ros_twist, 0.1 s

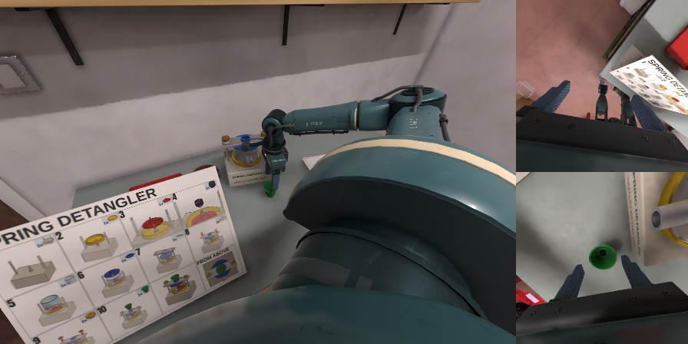R 354 -477 89, 0 1 -100, 79 -62 0, 68. L 464 230 390, 0 0 -100, 0 -100 0, 110. Base. Head -51 41. Camera 82 -65 552, 47 -58 -66, -78 -63 0

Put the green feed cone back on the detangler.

right_twist: {linear: {x: 0.006, y: -0.008, z: -0.089}, angular: {x: 0.00, y: 0.00, z: 0.00}}
right_gripper: {position: 0.068}
left_twist: {linear: {x: 0.000, y: 0.000, z: 0.000}, angular: {x: 0.00, y: 0.00, z: 0.00}}
left_gripper: {position: 0.110}
cmd_vel: {linear: {x: 0.000, y: 0.000}, angular: {z: 0.00}}
head: {pan: 0.00, tilt: 0.00}
